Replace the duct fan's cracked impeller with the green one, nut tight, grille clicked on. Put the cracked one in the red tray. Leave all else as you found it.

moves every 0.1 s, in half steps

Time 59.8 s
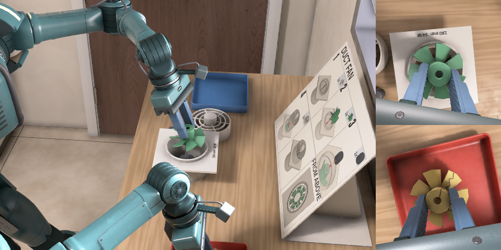C538 R510724428536593496490500400031e432690388 L500709510534593485460500408030e453670586

R497530498 L499516502
R498524499 L500512500
R500514500 L500508500
hold
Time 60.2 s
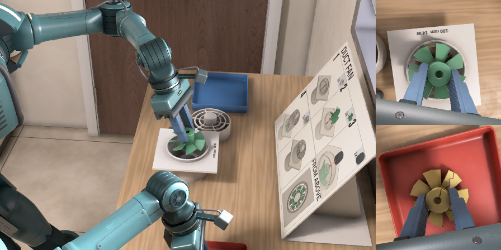C538 R510727428536593497490500400031e431691387 L500711510534593485460500408030e453671587

hold
hold
R500504500500500500540 L500508500
R500504500500500500540 L500518500
R500504500500500500540 L500526500
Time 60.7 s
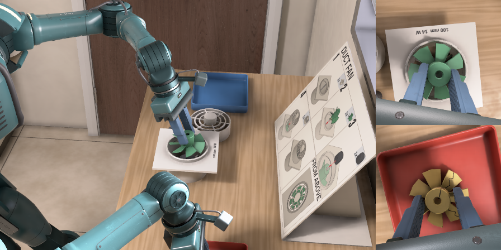C538 R510728428536593497490500401047e431692387 L500713510534593485460500408030e453672587

R500498500500500500540 L500528500
R500486500500500500540 L500530500
R502470501500500500540 L500528500
R499448504500500500540 L502524501
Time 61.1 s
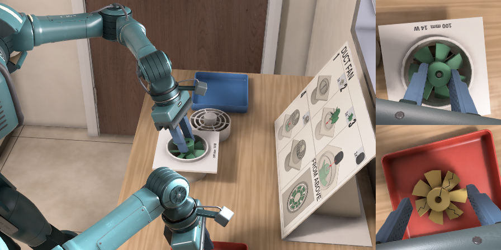C538 R510724428536593497490500401083e431691387 L500719510534593485460500408030e452675587

R496430512501498498532 L500518500
R490434527504488491500 L500514500
R485454544509478481500 L500512500
R482476556510470475500
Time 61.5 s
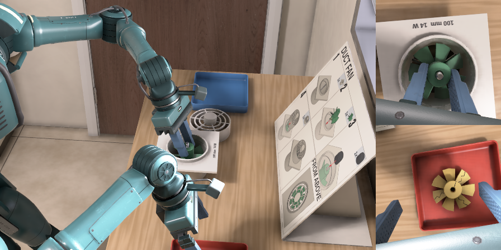C538 R508712435544590505501505400110e431687386 L500722510534593485460500408030e452677587

R479490566513468472500
R475496571516466472500
R474498573514466473500
R474496573513466472500
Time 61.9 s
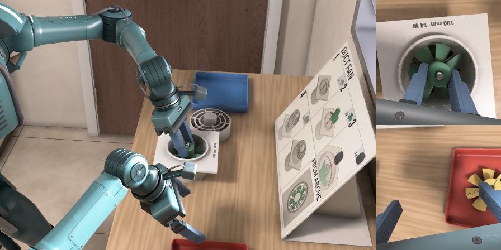C538 R503711450558578525527511404110e425691382 L500722510534593485460500408030e452677587

R474496573514466471500
R471496573516466472500
R470496572516466472500
R469496574514466471500
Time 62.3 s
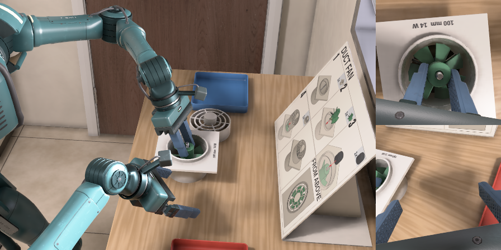C538 R496710465563561547552511415110e420696381 L500722510534593485460500408030e452677587

R469496574514466471500
R469496574513466472500
R468496571513466472500e493518507
R470494565513468475500e495514506
